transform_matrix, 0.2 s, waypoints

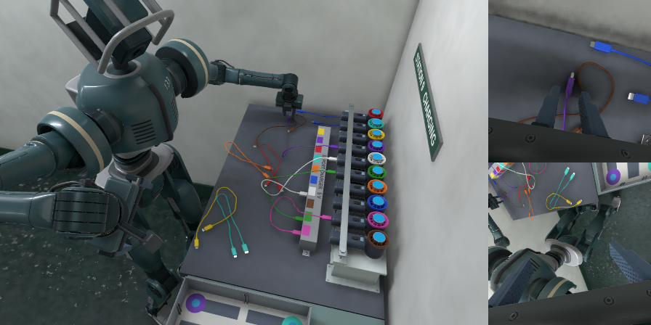R 355 -313 469, -28 52 -81, 14 -81 -57, 110. L 234 665 45, -9 31 -95, 96 28 0, 28. Base. Camera 753 -563 1012, -38 61 -69, 85 52 -1
right matrix: 0.951 0.141 -0.277 0.355 0.272 -0.807 0.524 -0.313 -0.150 -0.574 -0.805 0.469; gripper: 0.110
left matrix: -0.267 0.960 -0.088 0.234 0.908 0.281 0.310 0.665 0.322 0.003 -0.947 0.045; gripper: 0.028
base: 0.000 0.000 0.000

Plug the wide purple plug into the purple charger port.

right matrix: 0.952 0.139 -0.272 0.356 0.267 -0.812 0.518 -0.312 -0.149 -0.566 -0.811 0.470
left matrix: -0.198 0.943 -0.269 0.245 0.931 0.266 0.249 0.673 0.306 -0.201 -0.931 0.036; gripper: 0.018
